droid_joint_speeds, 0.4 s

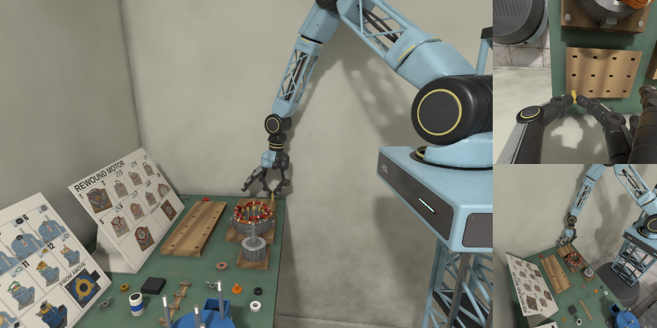R joints 63 47 15 113 -24 18 -27, 454 -469 829, 9 -2 -100, 99 -8 9, 2, tips 0 -14 176, 30 115 164, 0 11 178, -30 115 165. Torso joints 564. Base. Camera 438 639 1292, 10 -95 -30, -99 -10 -4

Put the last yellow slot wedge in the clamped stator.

[0.19, -0.28, 0.30, 0.06, 0.02, 0.32, -0.20, 1.00, 0.000, 0.000, 0.000, 0.000, -0.023, 0.014, 0.000, 0.000, 0.000, 0.000, -0.023, 0.015, -0.001, 0.000, 0.000, 0.000]
